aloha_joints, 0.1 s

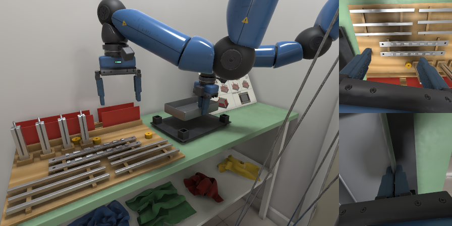R joints -49 21 67 -3 -84 -57, 413 151 91, 8 2 -100, -96 -28 -8, 7. L joints 49 5 110 0 -115 -49, 323 499 208, 0 0 -100, 0 100 0, 94. Torso joints 845. Base. Camera -227 561 362, 87 -35 -35, -37 -93 0
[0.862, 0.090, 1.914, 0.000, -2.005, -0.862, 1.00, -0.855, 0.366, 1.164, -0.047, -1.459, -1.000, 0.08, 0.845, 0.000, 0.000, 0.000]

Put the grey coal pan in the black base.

[0.862, 0.089, 1.917, 0.000, -2.006, -0.862, 1.00, -0.860, 0.366, 1.149, -0.053, -1.437, -0.994, 0.00, 0.845, 0.000, 0.000, 0.000]
